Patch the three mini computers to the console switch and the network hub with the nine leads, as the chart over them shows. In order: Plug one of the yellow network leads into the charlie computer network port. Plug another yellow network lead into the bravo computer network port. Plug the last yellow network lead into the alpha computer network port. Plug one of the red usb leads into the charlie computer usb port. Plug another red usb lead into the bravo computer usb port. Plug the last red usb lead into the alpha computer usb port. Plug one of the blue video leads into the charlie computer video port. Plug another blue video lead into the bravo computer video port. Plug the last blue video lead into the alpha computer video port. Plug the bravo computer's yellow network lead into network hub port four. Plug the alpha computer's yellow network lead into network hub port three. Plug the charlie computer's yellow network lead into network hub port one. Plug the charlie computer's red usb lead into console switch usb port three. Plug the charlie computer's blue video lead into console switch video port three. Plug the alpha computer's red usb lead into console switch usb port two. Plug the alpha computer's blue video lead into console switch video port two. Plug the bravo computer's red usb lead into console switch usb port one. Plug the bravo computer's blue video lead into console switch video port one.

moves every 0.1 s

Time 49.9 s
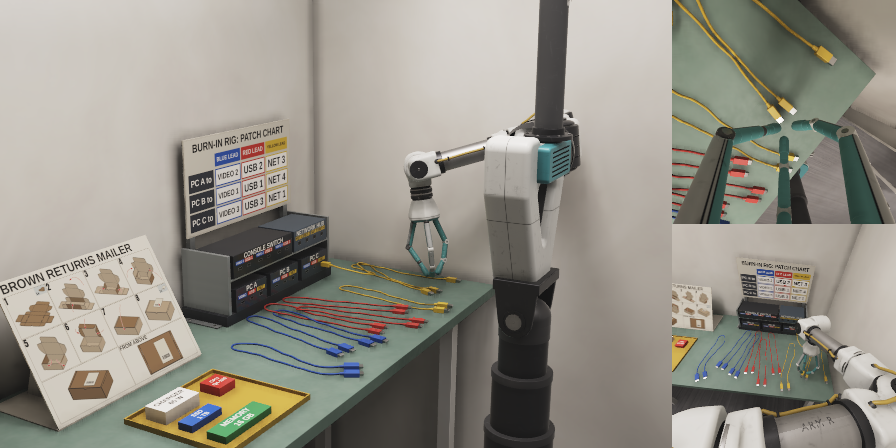C514 R565678816513598489587483453017t500488700i517510699m489507699e638578794

R500504508500498500500
R499509513500496500500
R499514516500494500500
R499519514501494500500
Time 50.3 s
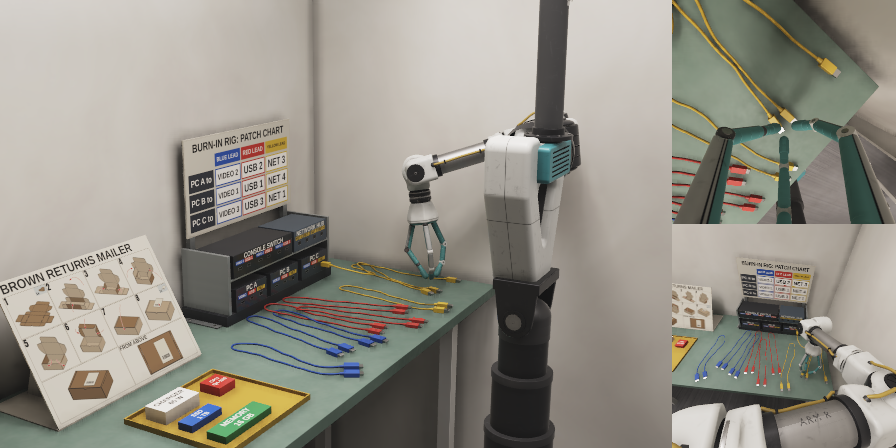C514 R564682821514598489589483458017t500488700i517510699m489507699e636579795

R500521511501495500500
R501520506501496500500
R501518502
R501513500
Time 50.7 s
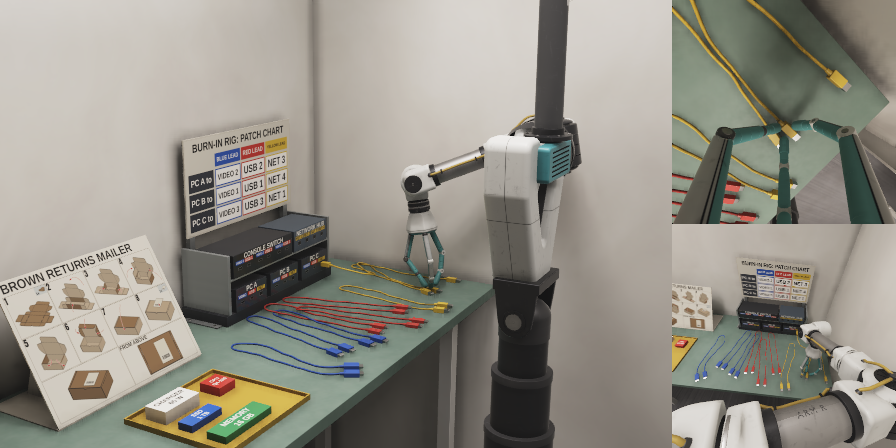C514 R564689823515598490591483461017t500488700i517510699m489507699e632581795

R500508499
R500503498
Rt500501500
Rm500499501
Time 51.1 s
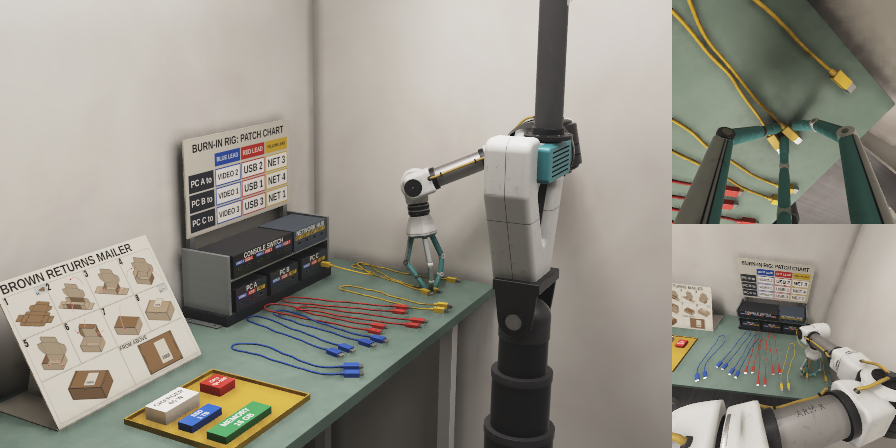C514 R564691823514598490591483461017t500489700i517510699m489507699e632582795

hold
hold
Rt500502500i490494501m506497500
hold
Ri491495500
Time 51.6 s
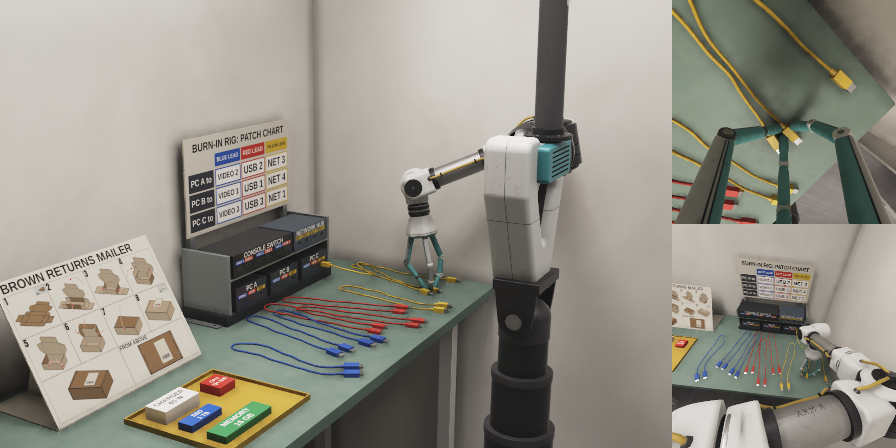C514 R564691823514598490591483461012t500490700i514508701m490505701e632582795

R500499499t500502499i487492497m508497498
Rt500504498i481489494m512496496
Rt500505498i478487492m515495495
Rt500507497i477487490m519495493
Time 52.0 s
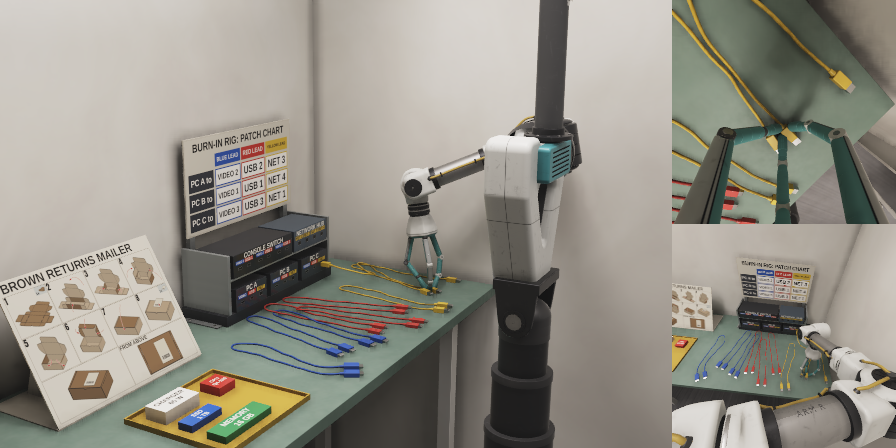C514 R564691823514598490591483461010t500490700i512506702m490503701e632582795

Rt500508497i477487490m522496491
Rt500509497m525497490
hold
hold
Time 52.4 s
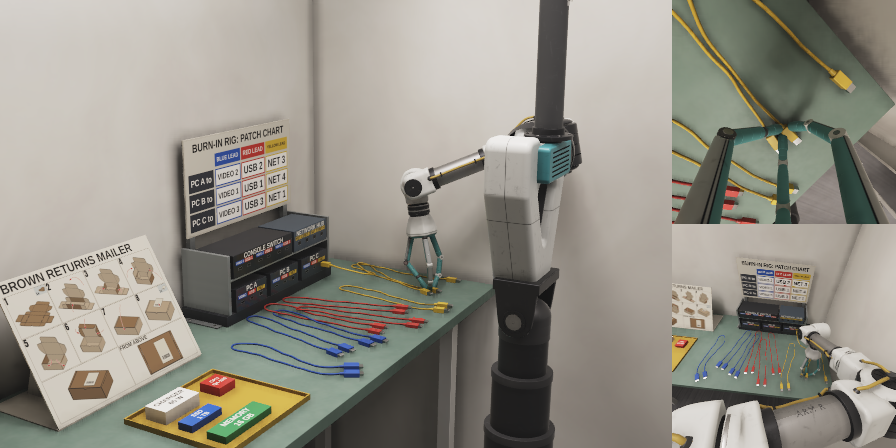C514 R564691823514598490591483461009t500491699i512506701m491503700e631582795

R500494498
R499487498
R497474497500502501500
R493463496500505500500
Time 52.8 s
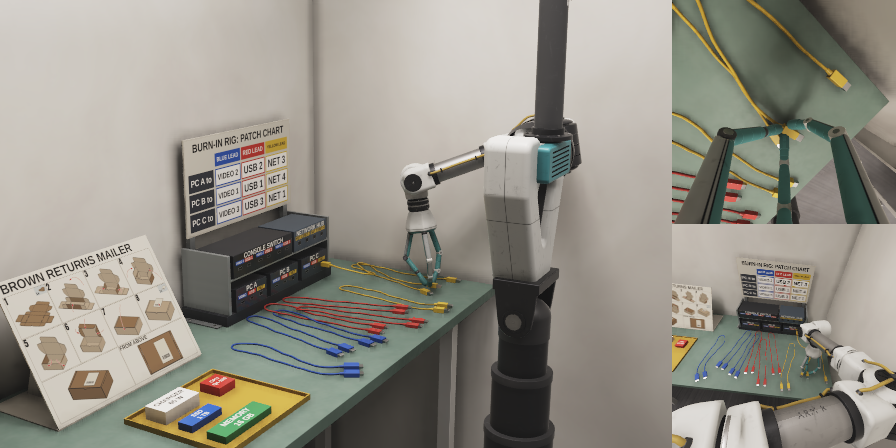C514 R564686823514599490590483460008t500491699i514504702m493505700e632581795

R485456493500516500500
R476454491500528500500
R470461488499539500500
R468468487499544500500e486494503
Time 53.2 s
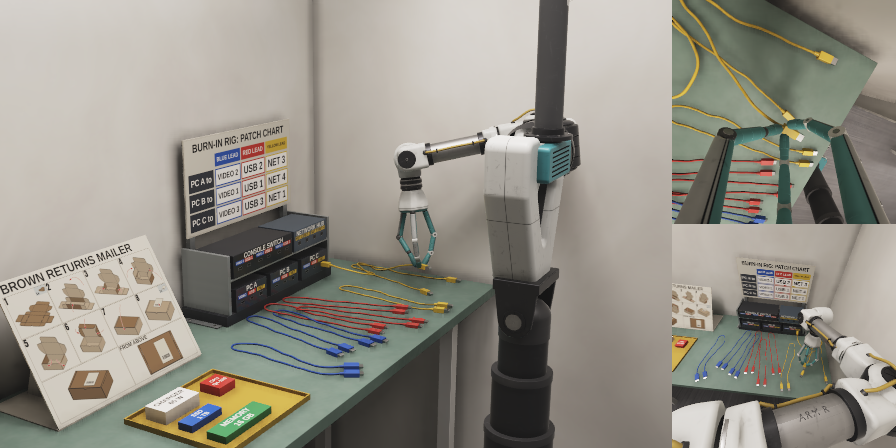C514 R555672820509599486572483433008t500491699i514504702m493505700e632578796

R467477487499546499500e484493503
R466482487499546499500
R465487486499546500500
R464489486499547500500
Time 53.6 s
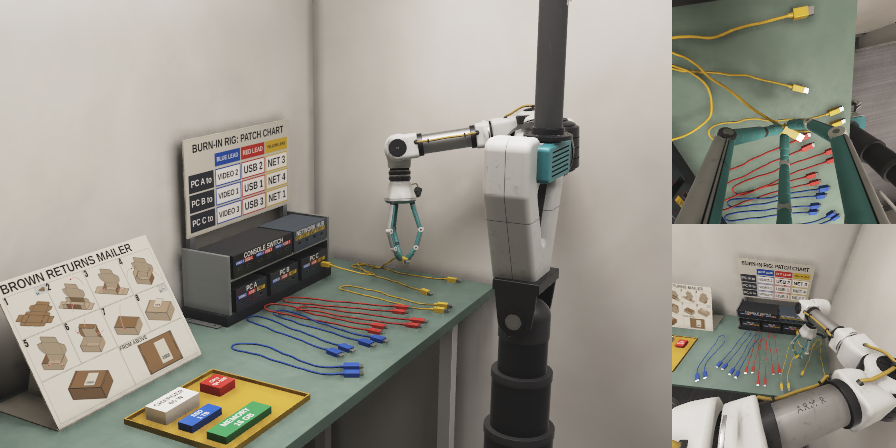C514 R543666816501598482526482405008t500491699i514503702m493505700e627576796

R464492485499547500500
R464494485499547500500
R463496485499546501500
R463498485500546501500e488501501
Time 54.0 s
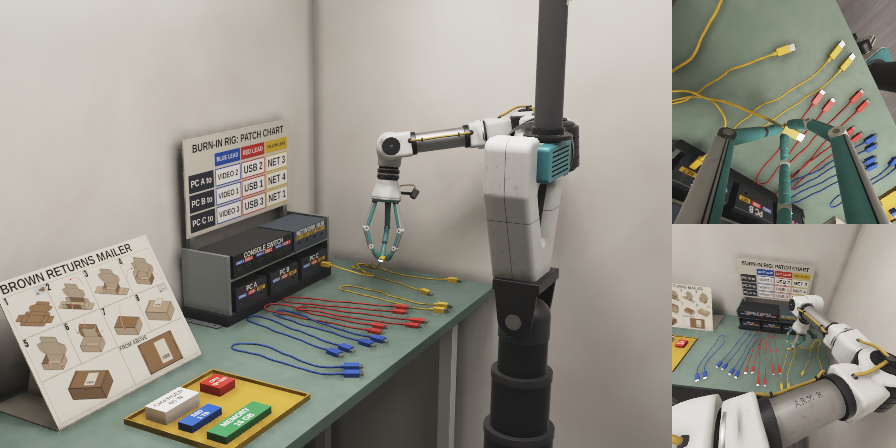C514 R529665811491598483473481406009t500491699i515503702m494505700e623577797

R463500485499546501500e486501501
R462501486499547500500e483500501
R462503487499547501500
R462504488500547501500
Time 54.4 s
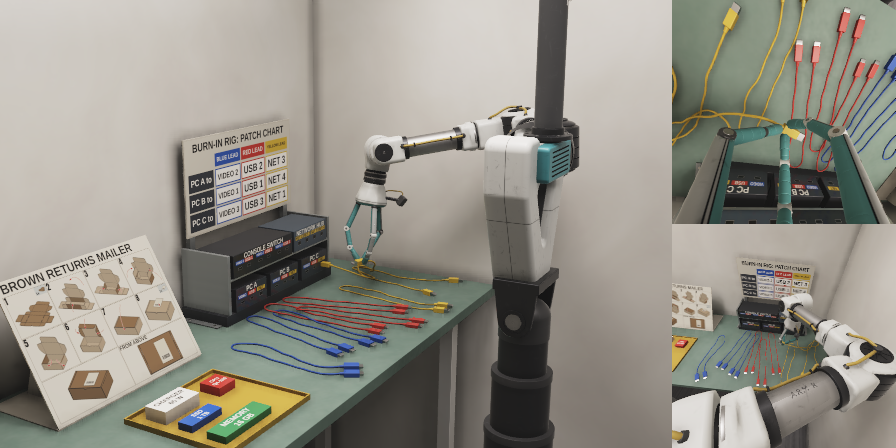C514 R515666808483598490427480434009t500491699i515503702m494505700e618577797

R462506489500546501500
R461508490500547501500
R460512492499547501500e465508498
R459515496500547501500e461509496
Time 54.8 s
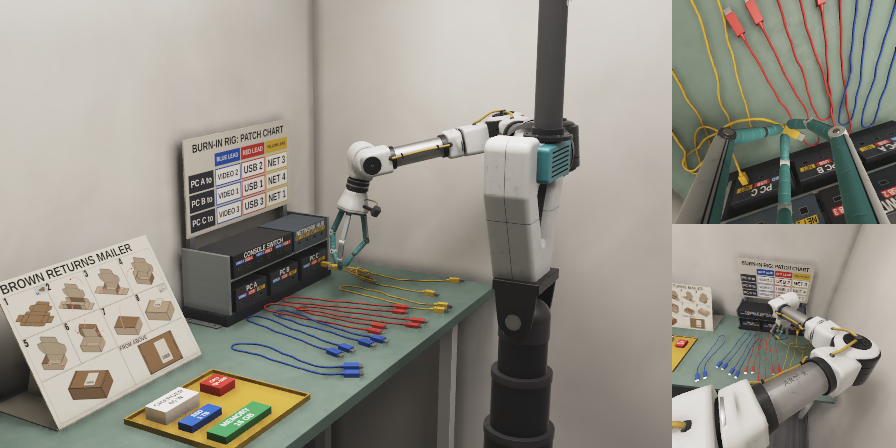C514 R502669806480598500404480482009t500491699i515503702m494505700e608579797

R458520501500542501500e455510494
R457523506500535501500e452514491
R460522510500522501500
R466518512500511501500
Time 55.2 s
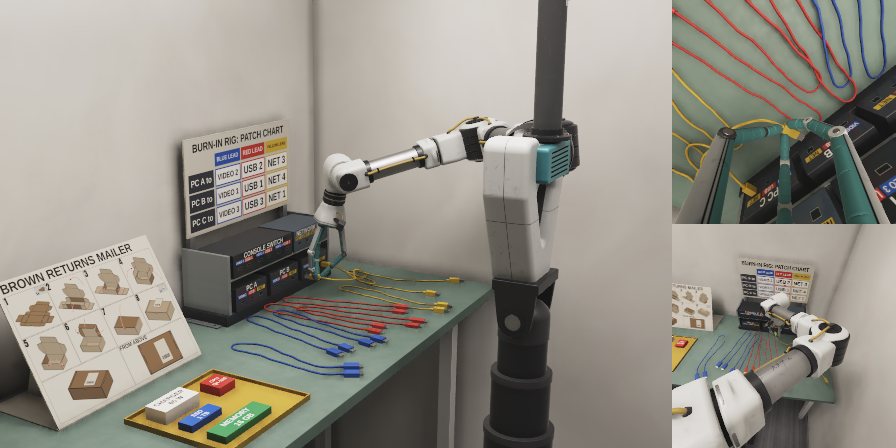C514 R487677809481598507404480519009t500491699i515503702m494505700e592583794

R476511510
R484506507
hold
R497499501501500500500
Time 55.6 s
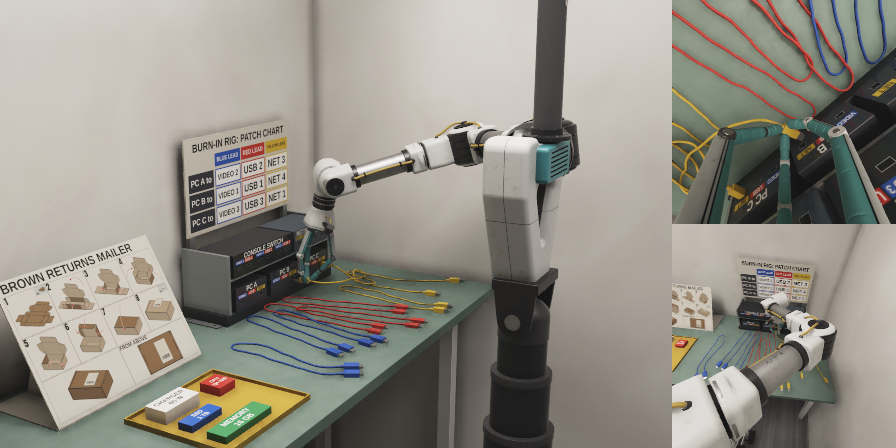C514 R481680811480598507404479521009t500491699i515503702m494505700e585586792

hold
hold
hold
R500498499498504500500
R500498500496509500500
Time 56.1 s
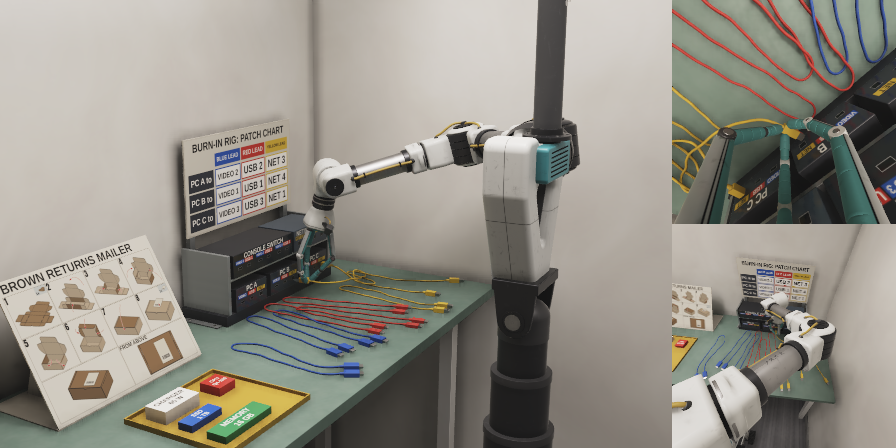C514 R481680812481598507405479521009t500491699i515503702m494505700e584586792

R500499500494513501500
R500499500493514501500
R500499500492515501500
R500498500492515502500
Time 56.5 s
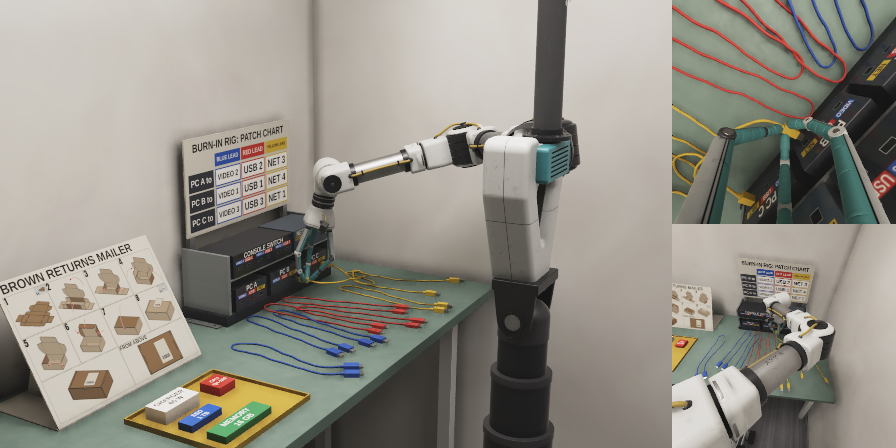C514 R481680812481598503409481538009t500491699i515503702m494505700e584587791

R500499500493513502500
R501499500495510502500
R501498500497506501500
hold
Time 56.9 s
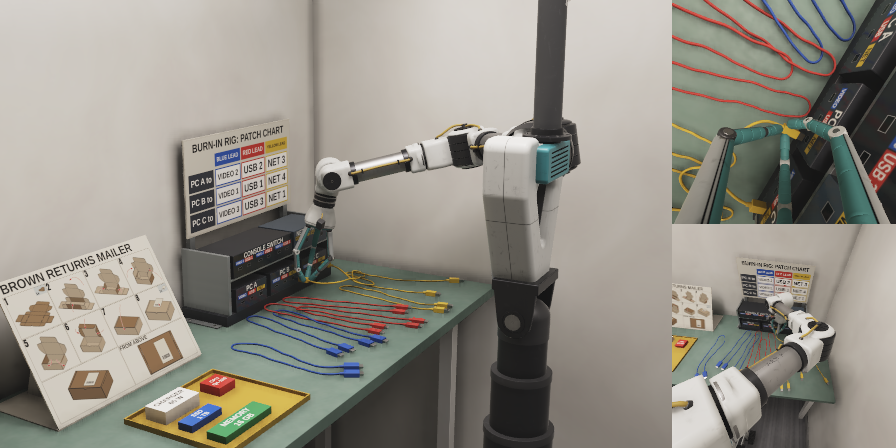C514 R481680812479598498416482551009t500491699i515503702m494505700e584587792

hold
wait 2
R500498498499500500500
R499498499
R499498499498500501500
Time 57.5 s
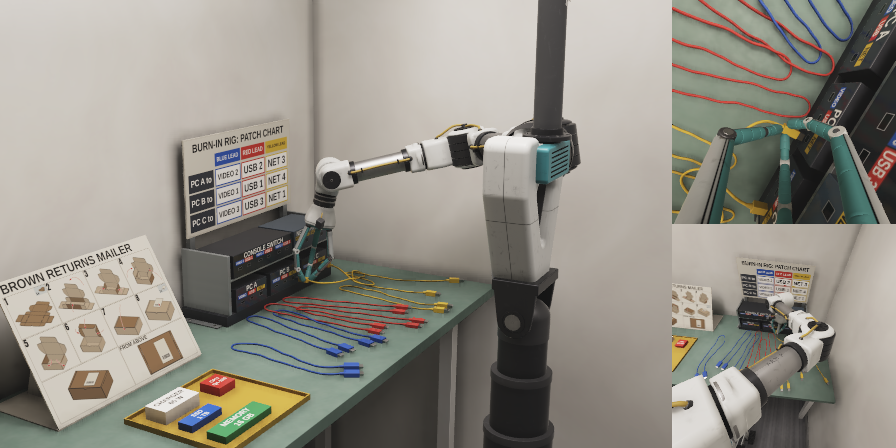C514 R481680812479598497416483552009t500491699i515503702m494505700e584587791

R499499499
R498498499
R497498500
R496498501
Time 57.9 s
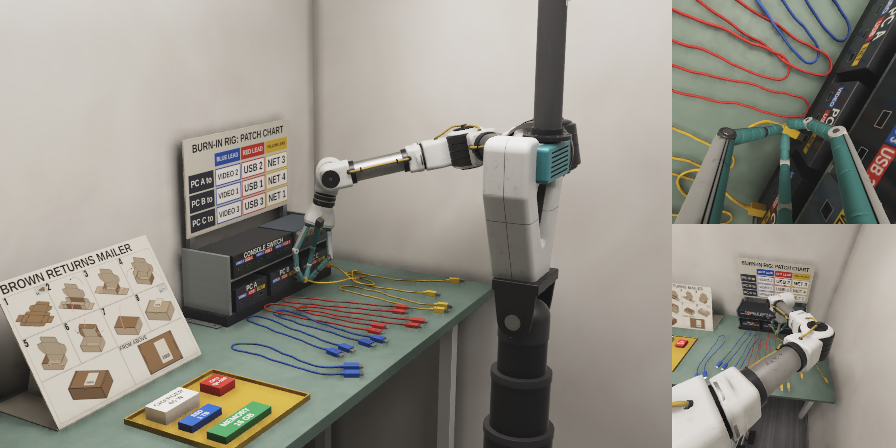C514 R480680813478597496416483552009t500491699i515503702m494505700e583588791

R496498501
R496499501501500501500
R497499501501500502500
R498499500
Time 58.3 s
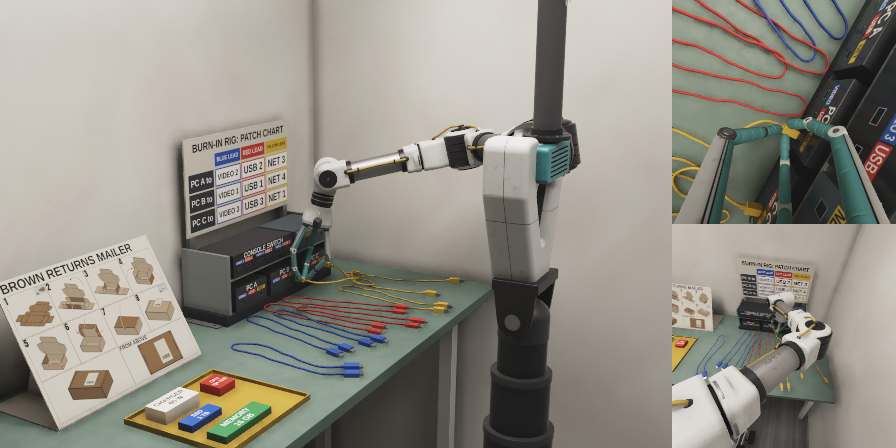C514 R479680813477597496416482552009t500491699i515503702m494505700e582588791

hold
R499498499501500501500
hold
hold
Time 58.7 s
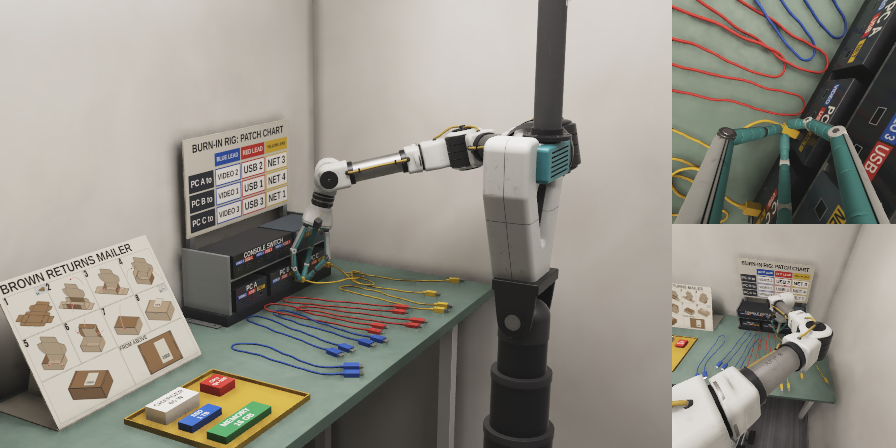C514 R478680813476597497416481551009t500491699i515503702m494505699e583588791

Rt500512496i489502497m501498500
Rt500519494i483504494m501496500
Ri478505493m502495500
Ri474503491m505494498
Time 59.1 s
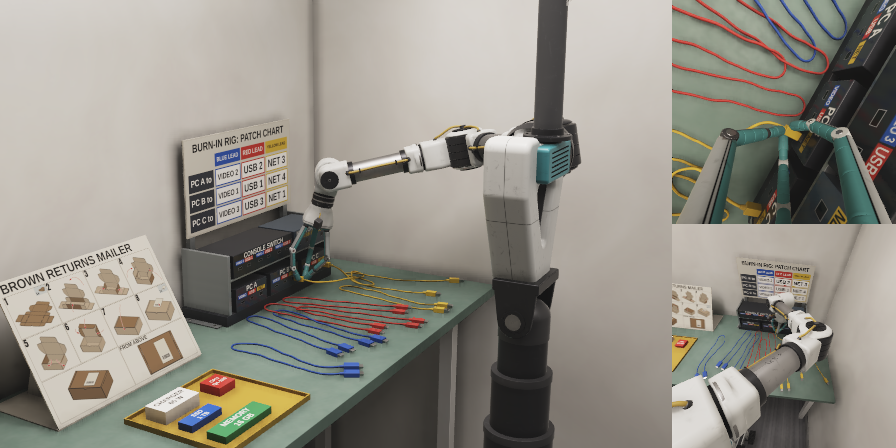C514 R479680813476597497416481551007t500497698i514509701m492503701e583588791

Ri471498490m508495497
Rm511497496
Ri472496490m513499495
hold
hold
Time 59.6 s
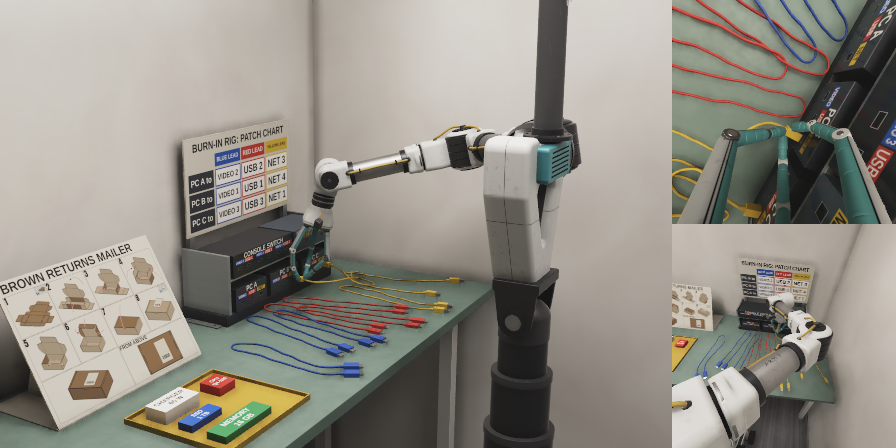C514 R479680813476597497416481551006t500498698i514510701m492502700e583588791

R496497503502501502500m504502499
R493497504503501504500m506503498
R491497506m508503498e498499499
R489496508502501504500m510504497e494499498
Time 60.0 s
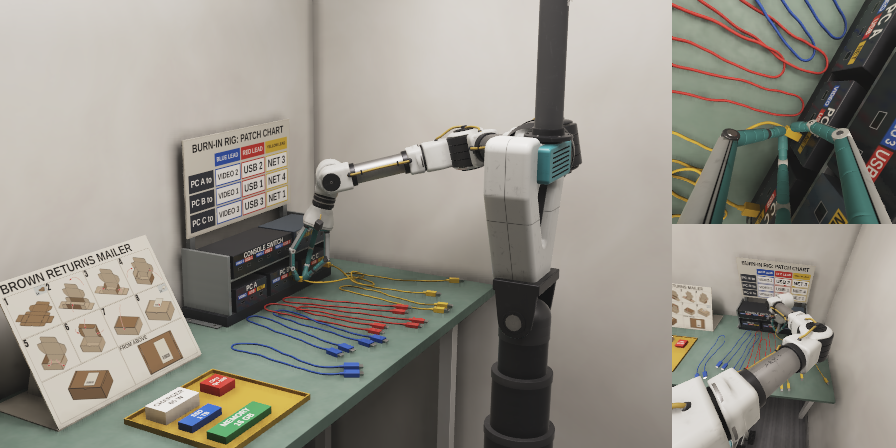C514 R478680813474597499417478551006t500497698i514510701m492503700e583589791

R488496508m513504497
R489496507i472497490m515504496
R490496506
hold
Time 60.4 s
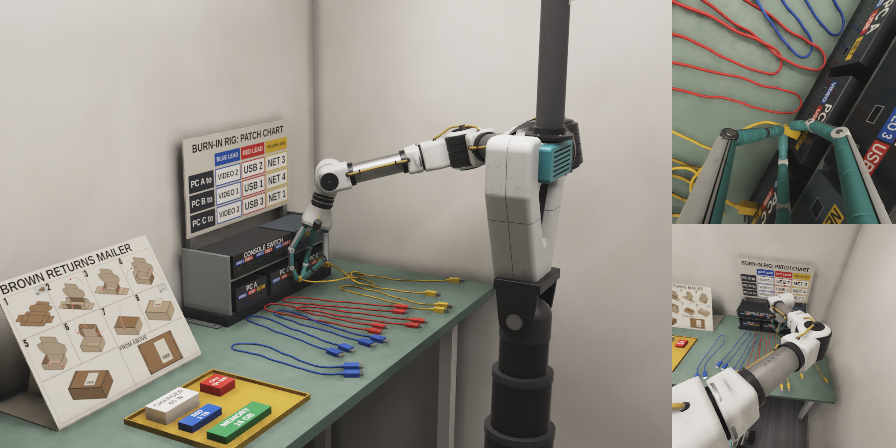C514 R477680814474596499417478551007t500494699i514507701m493502700e582588790

R492497503
R494497502
R496497501
R497498500m503501500
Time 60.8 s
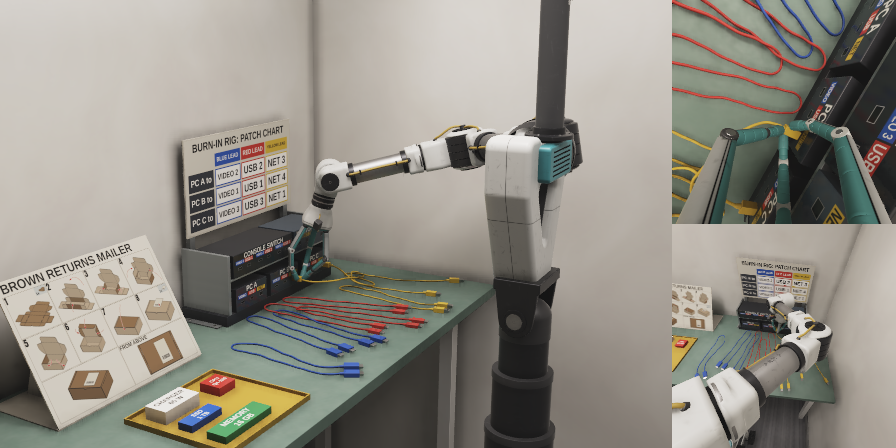C514 R477680814473596499417478551007t500495699i514507701m493503700e582588791

R497498500
Rm506501499
Rm509501498
Ri472498490m511501497
Rm513501496
Rt500491501i505503498m497502500
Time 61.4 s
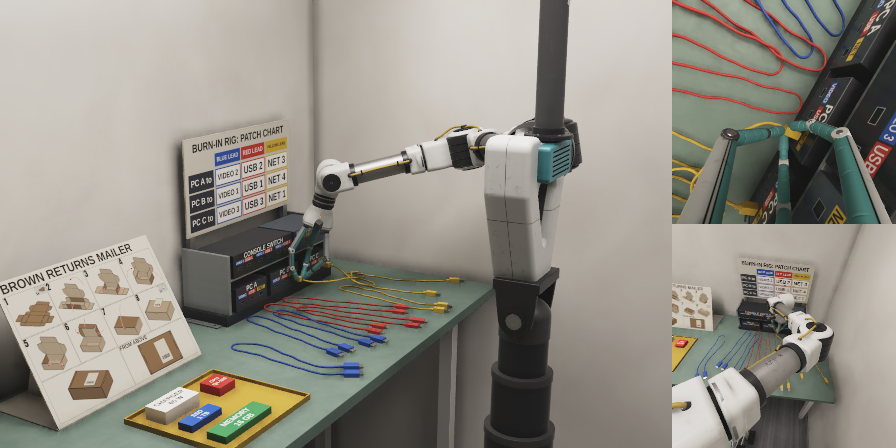C514 R477680814473596499417477551007t500496698i514508701m493504700e583588791

Rt500485502i508505497m495502501
Rt500483502i509506497m493504501
R500499498500500500500t500484502i506505498m497501501
Rt500489502i501504501m501499500
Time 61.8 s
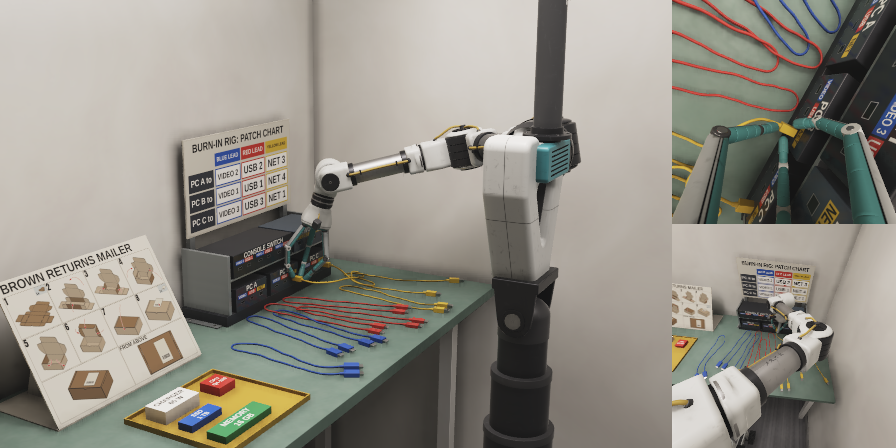C514 R476680815472596500417476551024t500483699i522510697m487506701e583588791

Rt500496502i497504504m503498500
Rt500504500i489502503m503499499
Rt500505500i486502503
Rt500504500i485500501
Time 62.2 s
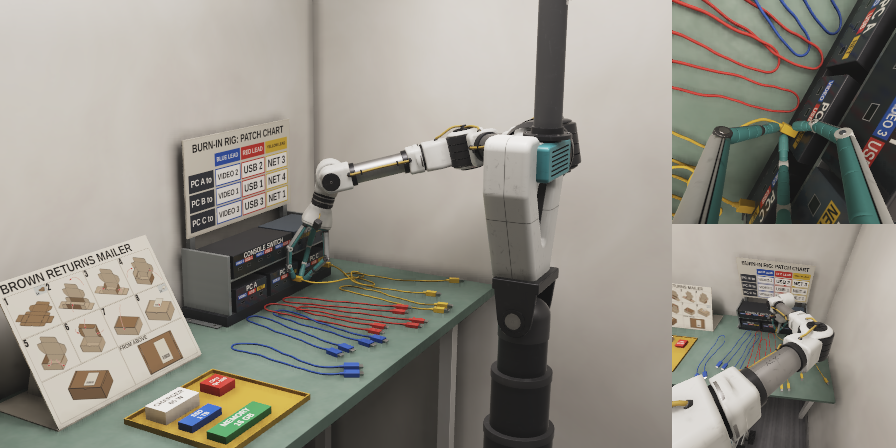C514 R476680815472596500417476550017t500486700i516512702m491505700e583588791

R500500498t500503500i488498499
Ri491496495
Ri499497496
Ri506498496
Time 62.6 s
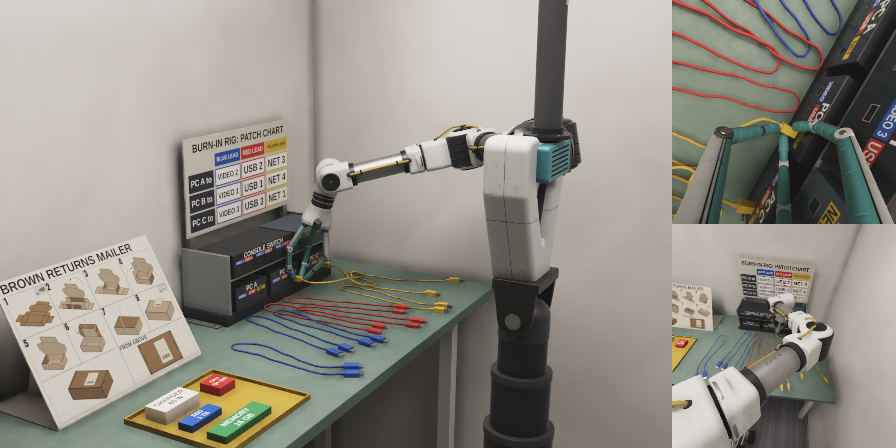C514 R476680815472596499417476550017t500486700i516512701m491505700e583588791

Ri507497496
Ri506496496
R502495497i500499500m499501500
R505490495i496501502
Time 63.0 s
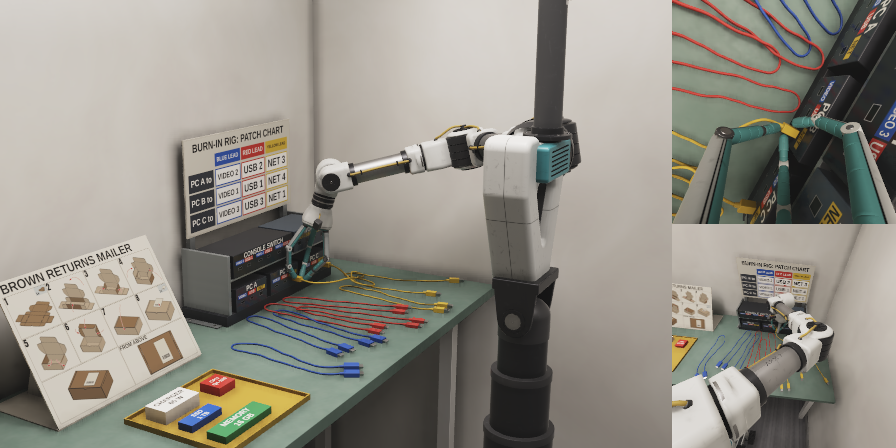C514 R477680815472596499417476551018t500488700i521508698m490505700e583588791

R512478491i495502503m499501500
R522465486500498500500t500501500
R534460482501489500500m499501499
R543463479501475499500e542480512
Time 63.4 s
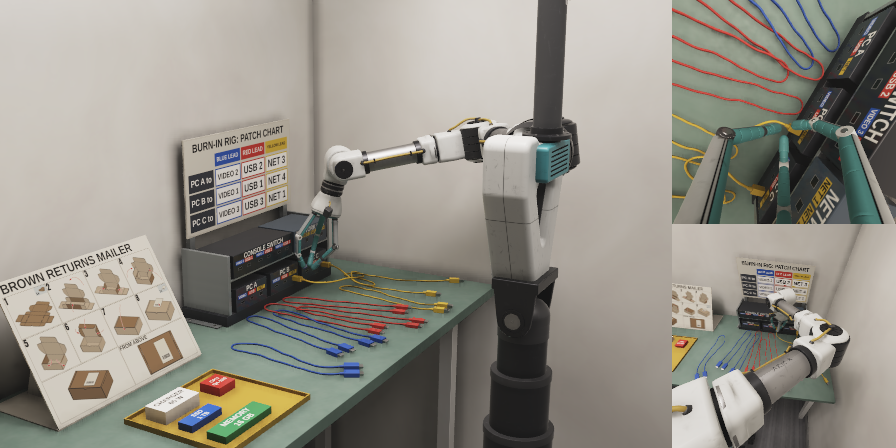C514 R484669810472596498414476545016t500489700i517510700m489506700e592584794

R547473478501461498500
R545482480502452498500
R542489481502448498500
R540493482502447498500
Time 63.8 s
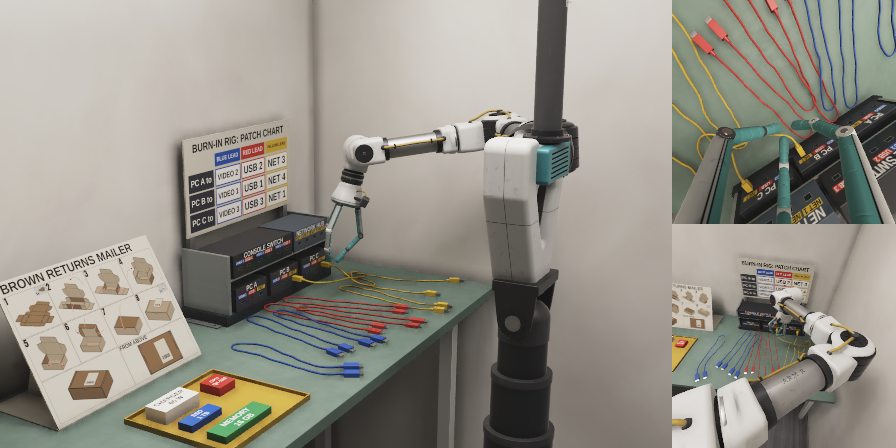C514 R500663803478597487403477492016t500489700i517510700m489506699e605580797

R539495482502448499500e518497501
R539497482503448499500e515495501
R539497482503448500500
R539498481503447500500
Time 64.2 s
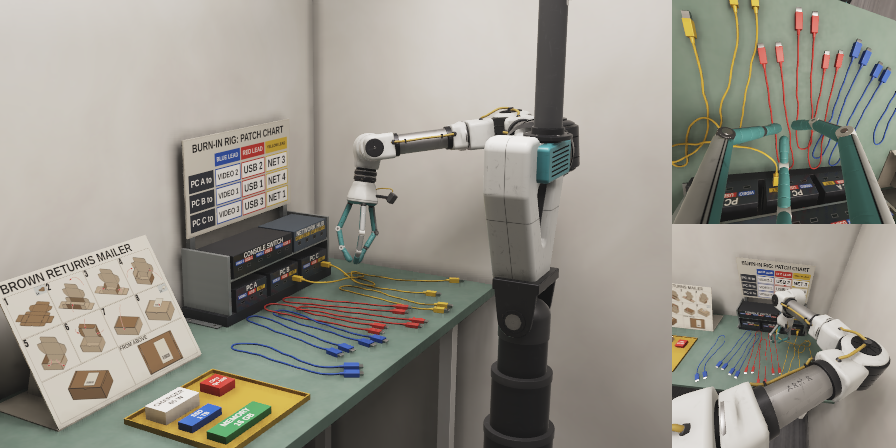C514 R514663797489597480426479437017t500489700i517510700m489507699e612578797

R538498482502447501500
R538499482502448501500
R539499482502448502500
R539499481502448502500e521498499
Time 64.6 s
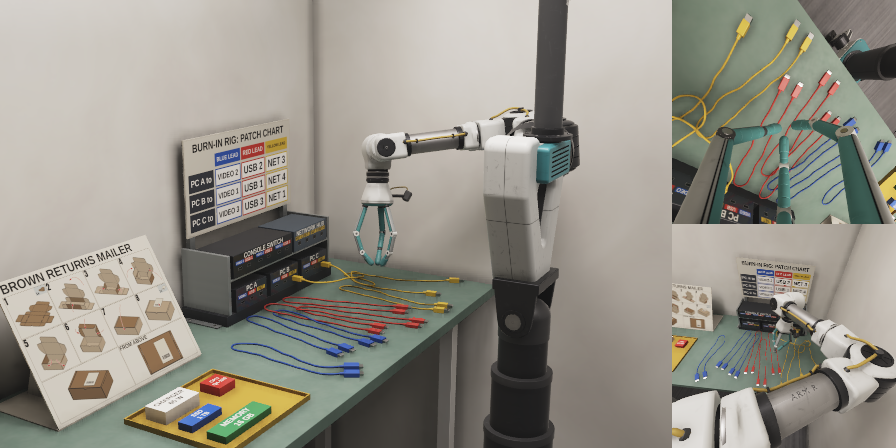C514 R528663791500598479477480405017t500489700i517510700m489507699e618578797

R539499481501448502500e519496499
R539499481501448502500
R539501481500448502500
R539501481500448502500
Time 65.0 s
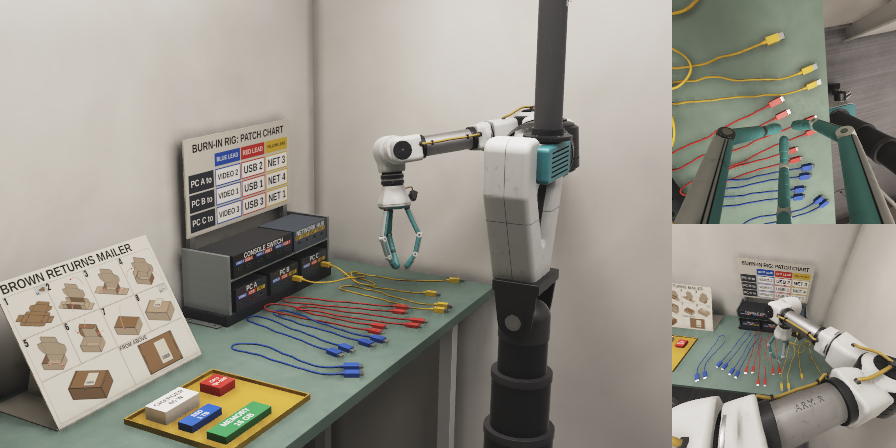C514 R542663785509598483537481409017t500489700i517510700m489507699e626577797

R539503480499448502500
R539504480499447502500
R540509480498448502500
R541514481498448502500
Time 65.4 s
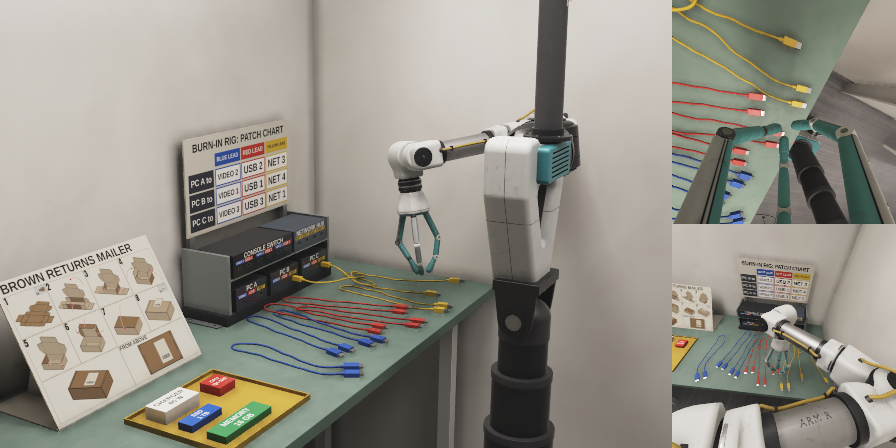C514 R556666779514598490584482448017t500489700i517510700m489507699e634578795

R537521482498456502500
R530528485498466501500
R520528489499479500500
R510524494499489500500
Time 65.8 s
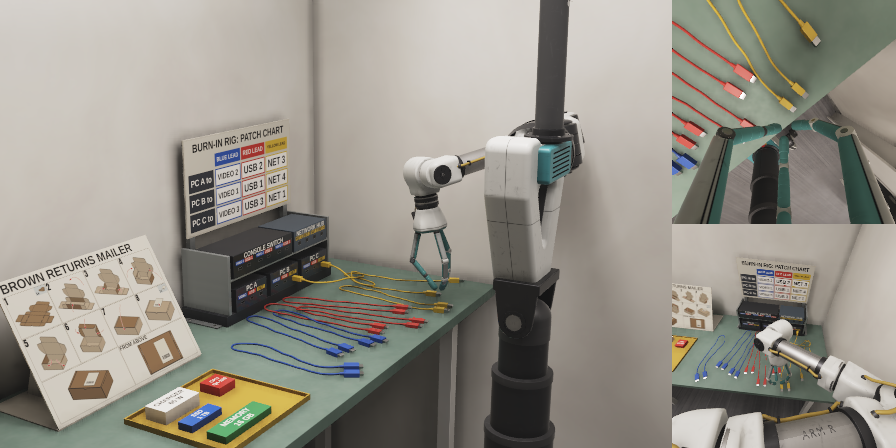C514 R566675775517598494597483484016t500489700i517510700m489507699e641580793

R504515497500495500500
hold
hold
hold
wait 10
